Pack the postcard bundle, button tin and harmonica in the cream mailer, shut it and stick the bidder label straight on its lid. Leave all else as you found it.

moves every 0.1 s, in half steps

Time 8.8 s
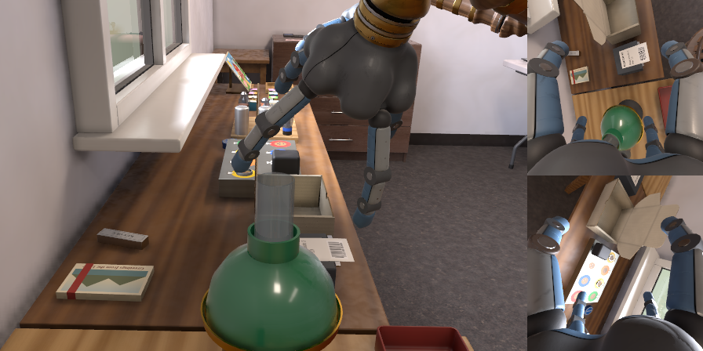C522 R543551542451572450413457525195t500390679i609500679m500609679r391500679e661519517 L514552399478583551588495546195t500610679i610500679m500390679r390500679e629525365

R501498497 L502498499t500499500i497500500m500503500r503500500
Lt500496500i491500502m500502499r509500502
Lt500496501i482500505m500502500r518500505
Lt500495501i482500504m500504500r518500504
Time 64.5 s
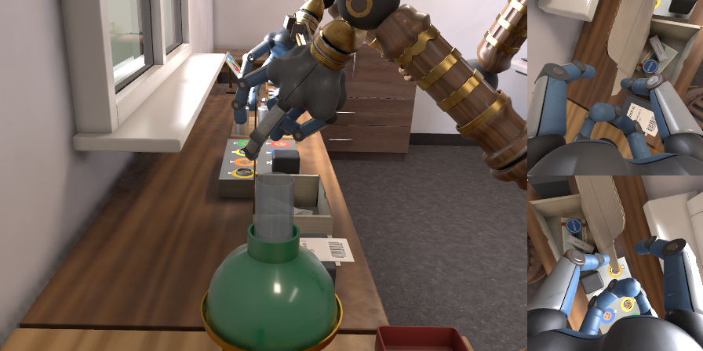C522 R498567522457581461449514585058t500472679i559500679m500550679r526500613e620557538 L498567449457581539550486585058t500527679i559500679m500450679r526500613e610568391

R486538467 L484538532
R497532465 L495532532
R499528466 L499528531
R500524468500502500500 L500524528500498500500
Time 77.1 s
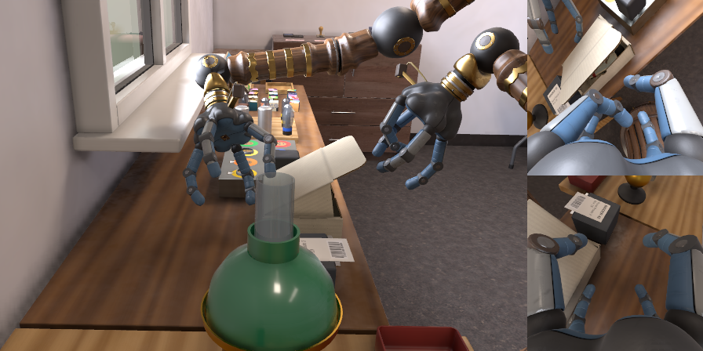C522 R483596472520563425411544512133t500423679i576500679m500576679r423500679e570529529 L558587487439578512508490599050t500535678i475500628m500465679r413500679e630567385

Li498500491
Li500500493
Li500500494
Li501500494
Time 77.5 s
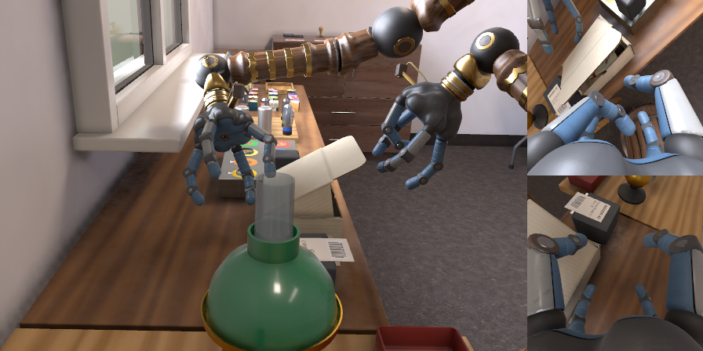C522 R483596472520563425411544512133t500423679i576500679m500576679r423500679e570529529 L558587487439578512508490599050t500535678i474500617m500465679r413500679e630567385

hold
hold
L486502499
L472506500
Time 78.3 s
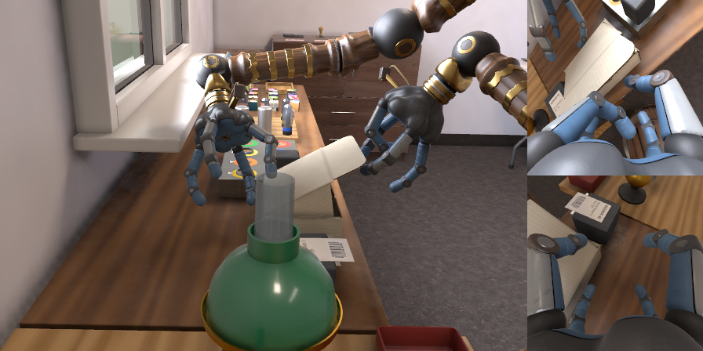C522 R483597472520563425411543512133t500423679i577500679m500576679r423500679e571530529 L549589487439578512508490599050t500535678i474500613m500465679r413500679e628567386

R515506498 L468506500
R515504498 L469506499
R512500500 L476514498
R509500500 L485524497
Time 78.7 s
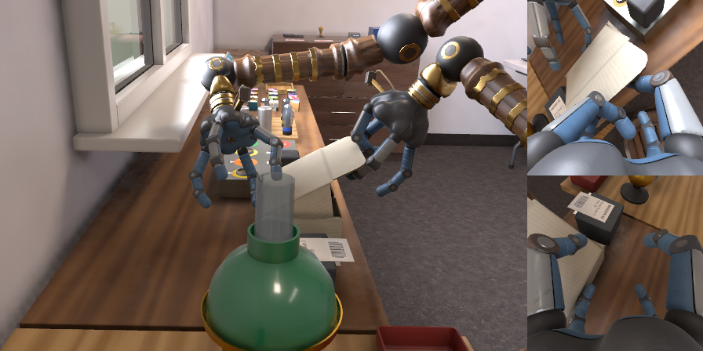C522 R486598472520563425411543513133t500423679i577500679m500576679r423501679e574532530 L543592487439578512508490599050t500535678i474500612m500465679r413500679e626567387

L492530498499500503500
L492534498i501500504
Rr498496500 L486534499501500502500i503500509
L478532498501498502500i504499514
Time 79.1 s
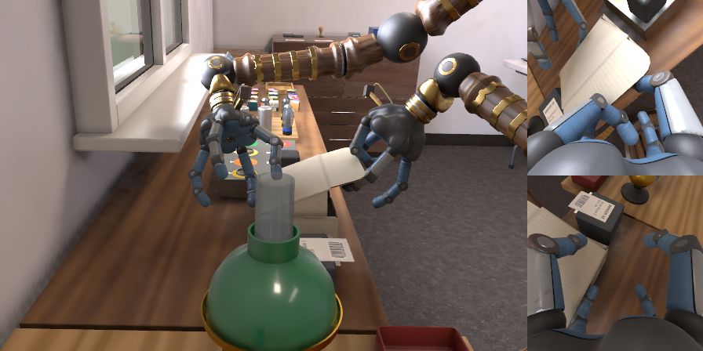C522 R485597472520563425410542511133t500423679i577500679m500576679r426508679e574532530 L541598487437577512508491599050t500535678i471500606m500465679r413500679e627567386

Rr496494500 L469526497499498503500i504499514
Rr495492500 L459520496499500503500
Rr493488500 L454516496501500502500i505500514
Rr492486500 L455512498t500499501
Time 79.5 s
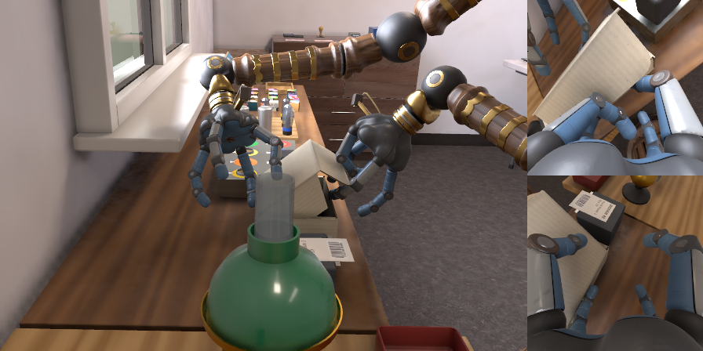C522 R486598472521564426410542511134t500423679i577500679m500576679r425505679e573531530 L534602487435575511507491599050t500535679i473500615m500465679r413500679e626567387

Rr493489499 L462506498501500502500i506500509
Rr493488499 L465500499i506501505
Rr494489499 L471500498i505501500
L478498498500500496500t500501499i502501496
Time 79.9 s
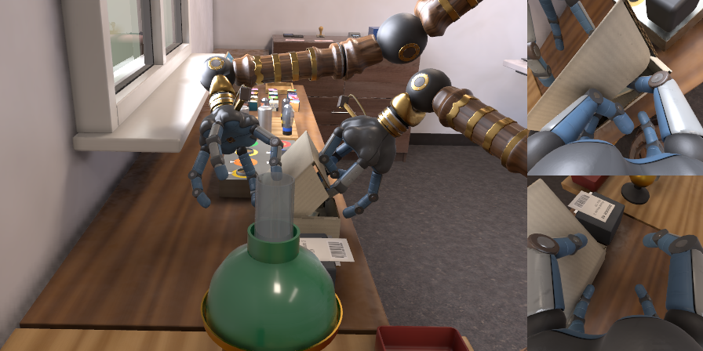C522 R486598472520563425410542512134t500423679i577500679m500576679r421499679e574532530 L527603487434574511507491599049t500534679i478501618m500465679r413500679e623567388

L493498499501500481500i498500490
Rr497493500 L506496499501500469500i495499490
L513496499501500465500i494499494
Rr498495500 L515496498500500463500i494498497
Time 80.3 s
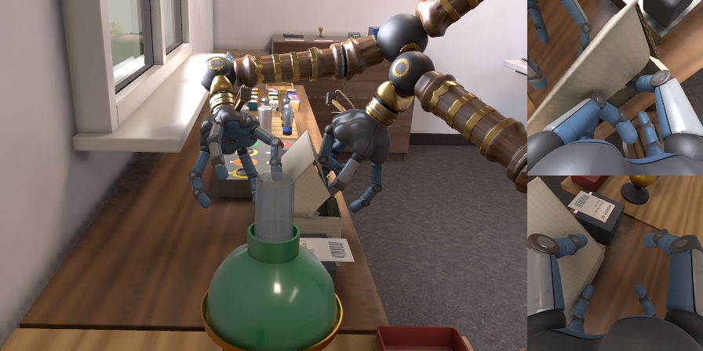C522 R486598472520563425410543512134t500423679i577500679m500576679r420496679e574532530 L529603487451586512505489599050t500535678i472500607m500465679r413500679e617568392

Rr499496500 L515494498500502463500i497498501
Rr500497500 L515494498500500463500i500499508
Rr500498500 L518494499500500463500i504500512
L518496499500500463500i505502510
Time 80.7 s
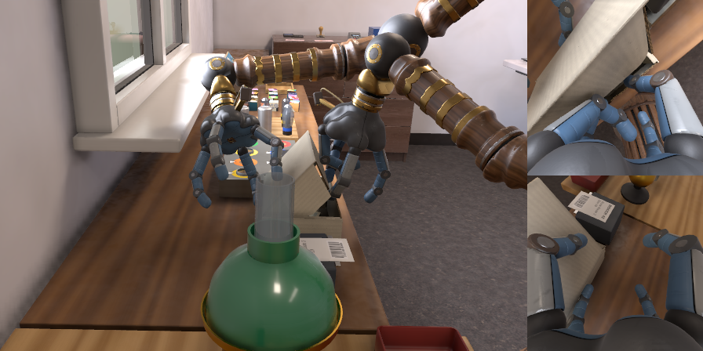C522 R486598472520563425410543512134t500423679i577500679m500576679r421497679e574532530 L533602487475596512503488599050t500535678i471499614m500465679r413500679e608567396

R506498499r501499500 L518498499500500463500i506503505
R510498497498500501500 L518504499500500468500i506504503
R514494497497494511500r501499500 L515514498500500475500i506503502
R519490496497488520500r501499500 L513522499i505500500
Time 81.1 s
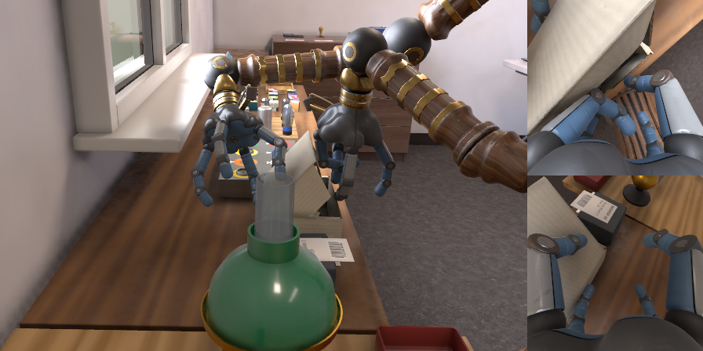C522 R488597472519564425408537508134t500423679i577500679m500576679r422498679e577534531 L537603487493599512500488599048t500535678i477503616m503467677r413500679e600566399

R520494495497486523500 L513534499500502500500i502497498m496497502
R519498496496488521500r501500500 L510546501501502513500i498495496m491496503
R518502499496488521500t500498500 L507554505502500520500i494495496m488497503
R519504501496488521500t500496500e525518511 L505562509504502519500i494496496m489497504
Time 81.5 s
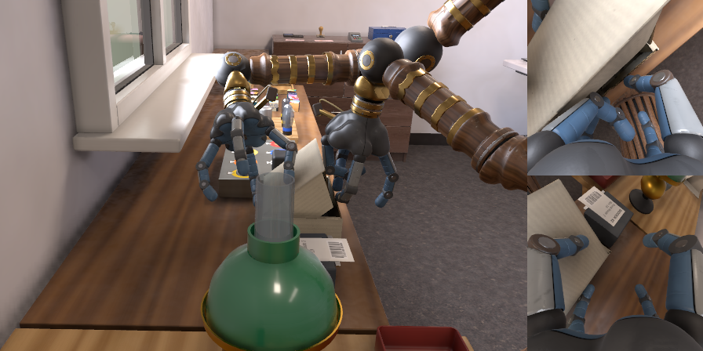C522 R491596471515565425402521498132t500425679i577500679m500576679r423499679e583539533 L538609486481598510501490599043t500535678i474497610m498472674r413500679e606567397

R520504503496488521500t500495500r501501500e527520512 L505562509503502514500i494498497m489495504
R520496503497486523500t500496500 L503526501504500511500i497502502m501495503
R523496501499488523500t500496500r498499500 L512510498504500507500i502505508m505495504
R524498502501488522500t500495500r498499500 L520500495i505505509m506496503
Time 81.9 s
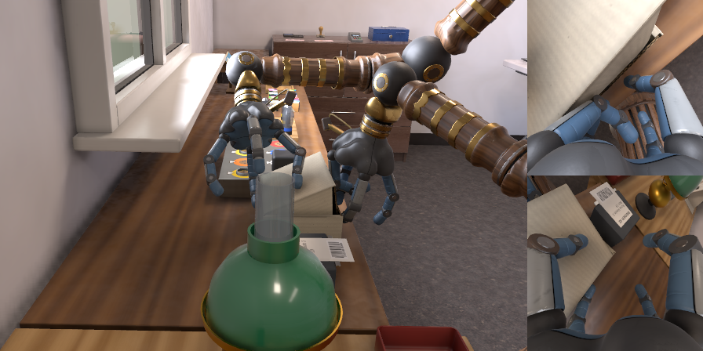C522 R495596472511566425401504489132t500425679i577500679m500576679r424500679e590544535 L540615487473596511503489599049t500535678i470500612m497466678r413500679e613568393

R521496504500490521500r498499500 L529494498501502506500i506505505m504498502
R516496507501492518500t500495500r498499500 L531490499500502509500i506504503
R509498504500494512500r499500500 L521492500i503500500
L507498501i500497499
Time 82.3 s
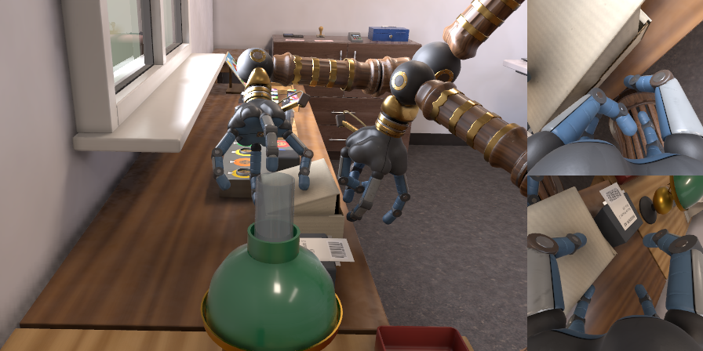C522 R498595473508567426402493484135t500422679i577500679m500576679r423500679e596548535 L544614487469594512504489599050t500535678i476503615m500465679r413500679e618568391

hold
Li498498498
R503498501501498502500 L503496498499500503500
R509486504502494512500t500499500 L518480499501500513500
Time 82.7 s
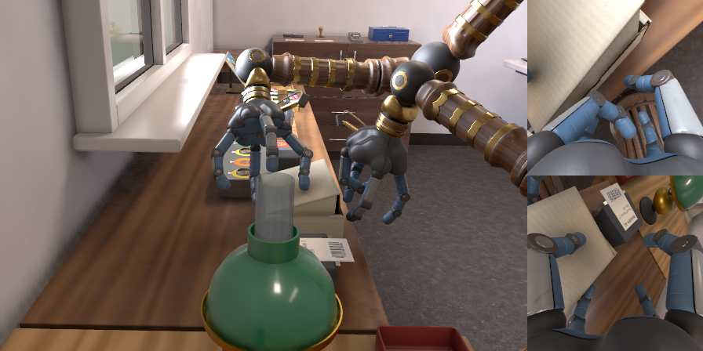C522 R498595473508567426402492482136t500421679i577500679m500576679r423500679e596548535 L544613487467594512504489599051t500535678i474500613m500465679r413500679e618568391

R516470507502488524500 L530462497499500523500
R520462507502484529500t500501500 L534452490500498528500
R522464506502482529500t500502500 L528450480500498528500
R526470506503482526500 L513452458497496523500
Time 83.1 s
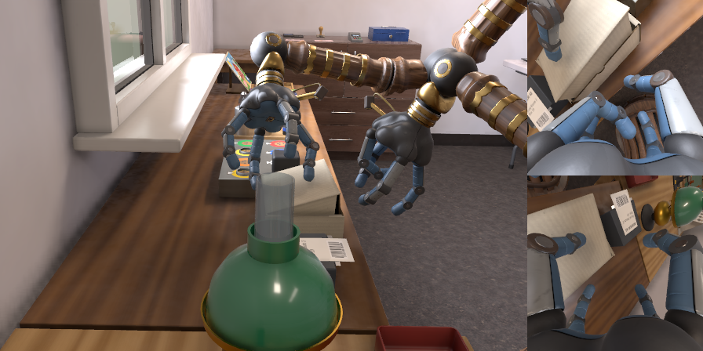C522 R501588475502569428407474472136t500421679i577500679m500576679r423500679e603551536 L550604485452587512505490599051t500535678i474500613m500465679r413500679e628567386

R531478506503484526500t500502500 L501454440494494517500
R536484507501484527500 L493454430493494516500
R541490507501484527500 L492452429494494515500
R532500505503488521500 L495452430494492515500
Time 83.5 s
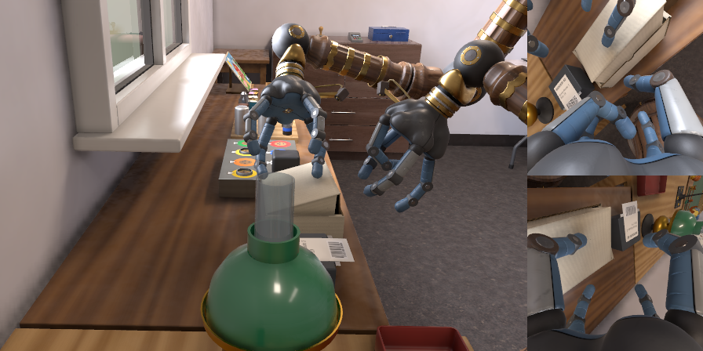C522 R509585477495570429420454460134t500423679i577500679m500576679r423500679e613556534 L548591469440580506502494600051t500535678i474500613m500465679r413500679e638565379

R523510503502492515500 L495454430493492516500
R514516501501494511500 L494456432492492514500
R510520501500496509500 L493458435493492513500
R508524502501496506500t500498500 L495464446494494510500e519492476
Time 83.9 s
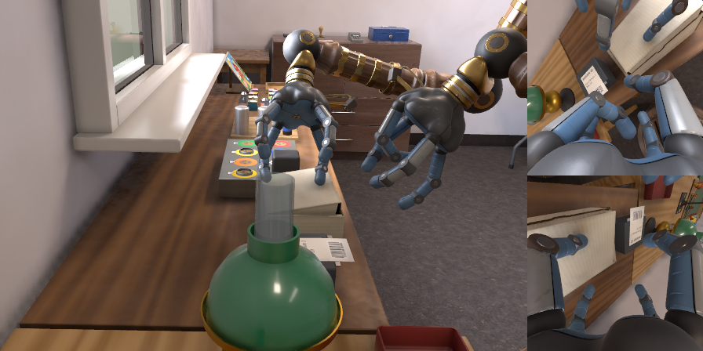C522 R512589478492570429426448457132t500424679i577500679m500576679r423500679e619560530 L546582454433574499497499600051t500535678i474500613m500465679r413500679e647562372

R505524502501498506500 L496472461496496509500
R504522500501498506500t500497500 L499486478
R504520500e511504499 L501496493
R503512501501500502500e506502503
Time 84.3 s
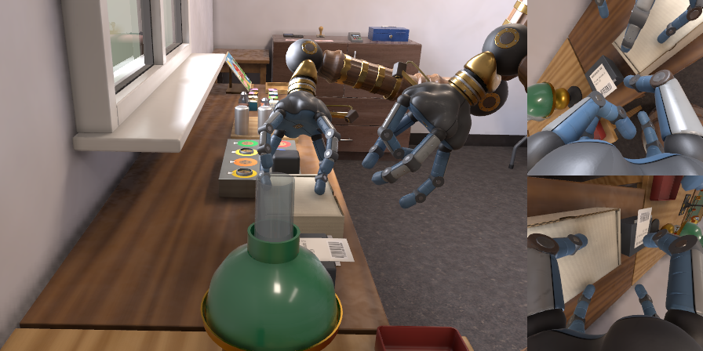C522 R513593478491571430428446455133t500424679i577500679m500576679r423500679e622561529 L546579450431572497496500600051t500535678i474500613m500465679r413500679e649561369

R503504501t500497500
hold
Rt500495500
R500500500499500503500t500494500
hold
Rt500494500 L503500501
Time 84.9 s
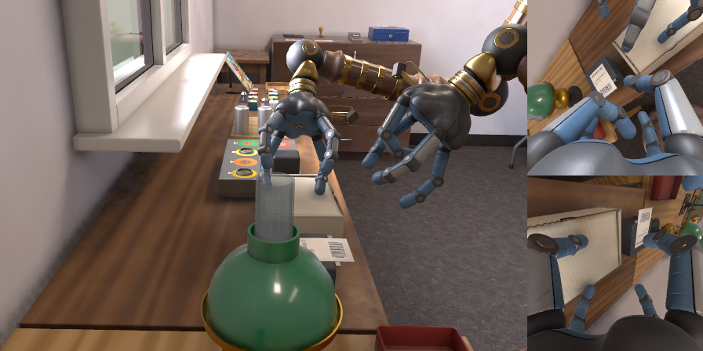C522 R513593478491571430428446456132t500425679i577500679m500576679r423500679e622561529 L546579450431572497495500600051t500535678i474500613m500465679r413500679e648561369

Rt500493500
hold
Rt500492500
R502502499
Rt500492500
R498488501t500491500 L501510486499500503500t500497500i540500556m500503500r506500500
R492466507 L500528463500502509500i558500566r512500500
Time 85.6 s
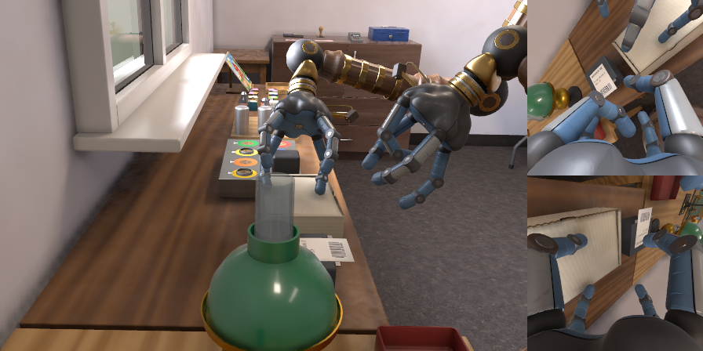C522 R513593479491571430428446456137t500420679i577500679m500576679r423500679e622561529 L546580449430571497495500600049t500535678i478500627m500465679r414500679e650561368

R487446514499502498500t500498500 L500542443501502513500r512500500
R483434519500508491500t500505500 L499550429500502516500r512500500
R480444525501516486500t500506500 L500550431498504517500r512500500e549456431
R480468530500522479500 L501542444499504514500r512500500e532464443
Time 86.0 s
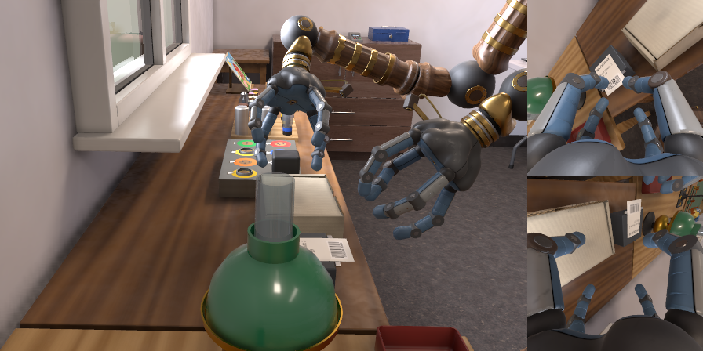C522 R509580483490572431422451460136t500421679i577500679m500576679r423500679e616557535 L545590436423563498497500600045t500532678i531500679m500468679r429500679e662552354

R481488531500524475500 L501526465500502509500r512500500
R482498533500524475500 L501510486r512500500
R484502532500524475500 Lr512500500
R485502531500526475500 L502500499r512500500
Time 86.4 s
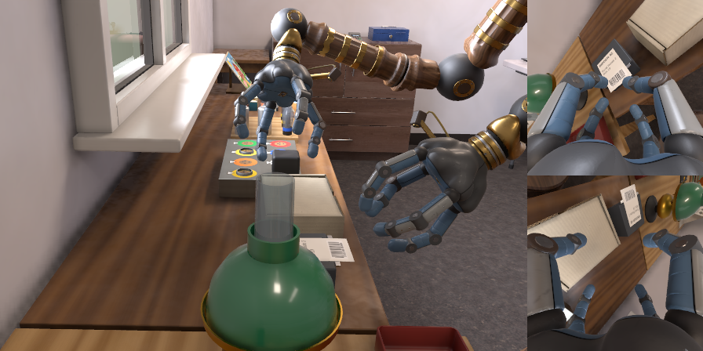C522 R504579490492573432408468477135t500422679i577500679m500576679r423500679e611554539 L545594431420560499498500600045t500532678i532500679m500468679r444500679e665549350

R485500531500526475500 Lr512500500
R484498532500524475500 Lr512500500
R482496533500524475500 Lr512500500
R481494531502524476500 Lr512500500
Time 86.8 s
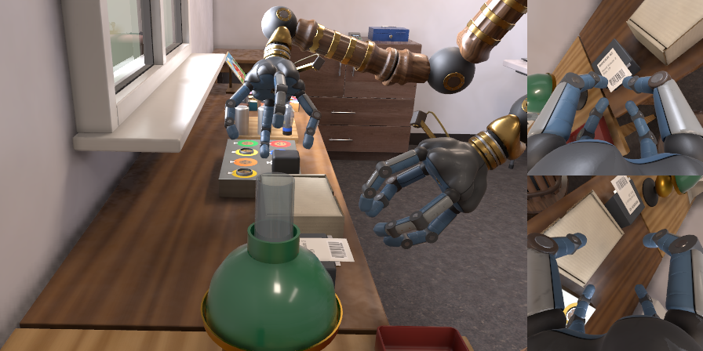C522 R500579498494574433401488496135t500422679i577500679m500576679r423500679e606551542 L545594431420560499498500600045t500532678i532500679m500468679r458500679e665549350

R481494531502524476500 Lt500499500i498500499m500503499r501500499
R484494532500526475500e478478522 Lt500495498i492500497m500508497r504500497
R484494532500526475500 Lt500500501i501500500m500499500r504500500
R484496532501524477500 Lt500499499i498500499m500501499r505500499
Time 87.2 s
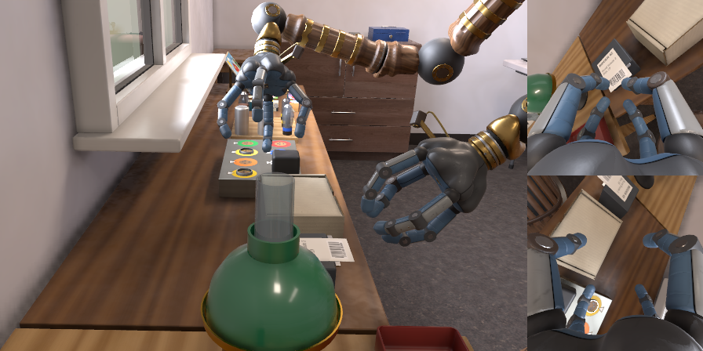C522 R496578505496575435402508516135t500422679i577500679m500576679r423500679e601546546 L545594431420560499498500600038t500530678i528500677m500472677r464500677e665549350

R483498530501524477500 Lt500503501i505500501m500496501r503500501
R483500530501526474500 Lr502500501
R484502532501524474500 Lm500497501
R485504531501524477500
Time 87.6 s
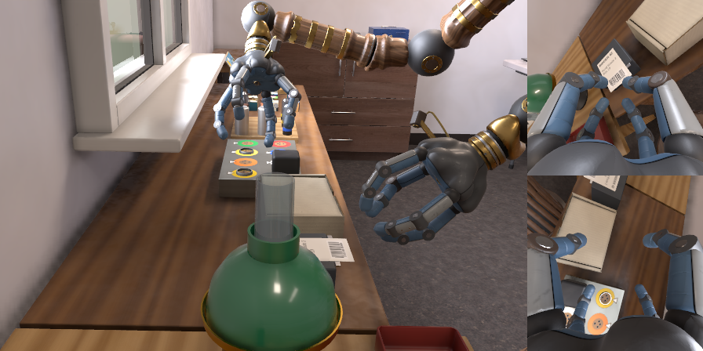C522 R492579513499576435410527534135t500422679i577500679m500576679r423500679e595541549 L545594431420560499498500600044t500532679i532500678m500469678r467500679e665549350

R486504528501524477500
R488504527502522478500
R490504519502516483500
R495502507501508493500
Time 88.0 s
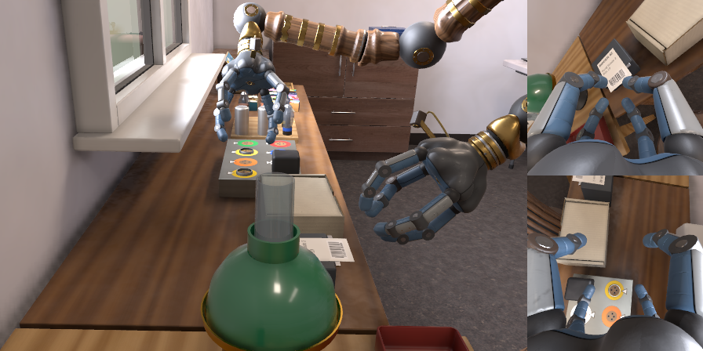C522 R489580519501576435422542547135t500422679i577500679m500576679r423500679e591537550 L545594431420560498498500600045t500532679i533500678m500468678r468500679e665549350

R500498500
hold
hold
hold
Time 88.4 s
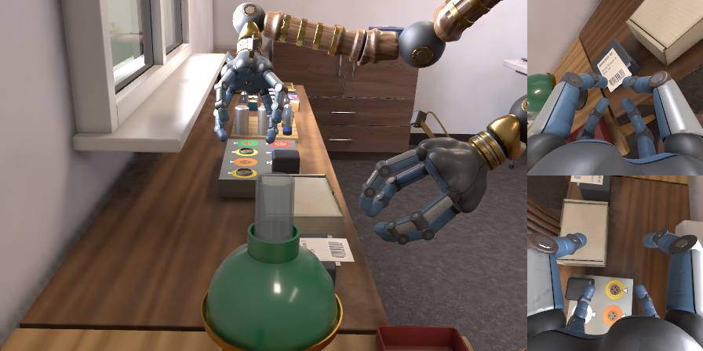C522 R489580519501576435423542548135t500422679i577500679m500576679r423500679e591537550 L545594431420560499498500600045t500532679i533500678m500468678r468500679e665549350

Lt500515500m500492499r507500500
Lt500517502m500490501
Lt500519501m500489501r507500500
Lt500520501m500487502r507500500
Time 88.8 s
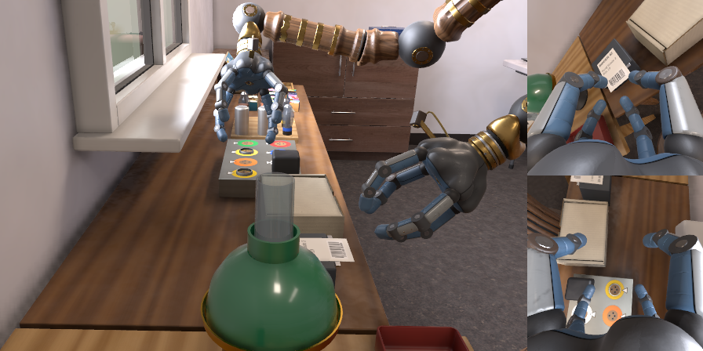C522 R489580519501576435423542548135t500422679i577500679m500576679r423500679e591537550 L545594431420560499498500600070t500549680i533500678m500459679r474500679e665549350

Lt500520500m500488502r507500500
Lt500519499m500488501r507500500
Lm500488500r507500499
Lm500489499r507500499
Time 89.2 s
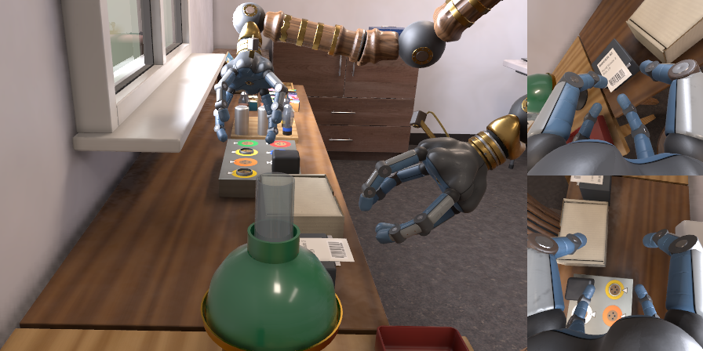C522 R489580519501576435423542548135t500422679i577500679m500576679r423500679e591537550 L545594431420560499498500600108t500573679i533500678m500445680r482500679e665549350

Lm500488499r507500499
Lm500488500r507500499
Lm500488499r504500500
hold
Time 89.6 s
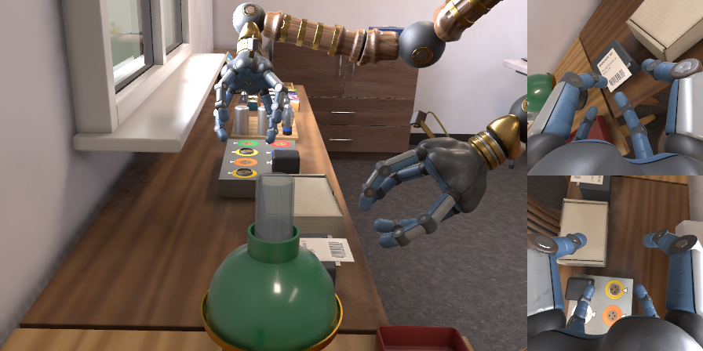C522 R489580519501576435423542548135t500422679i577500679m500576679r423500679e591537550 L545594431420560499498500600124t500574679i533500678m500430680r490500678e665549350

L502502499m500495499
L493522499500500504500
L483542498499500507500
L478548498499500507500
